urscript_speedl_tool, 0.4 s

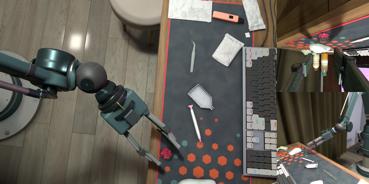R 71 829 -12, 65 45 -62, 69 0 72, 61. Camera 914, 0 98 19, 100 0 0

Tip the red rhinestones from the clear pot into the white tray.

speedl(in_tool([0.039, 0.004, 0.036, 0.01, -0.67, 0.01]), a=5)
rq_move(161)
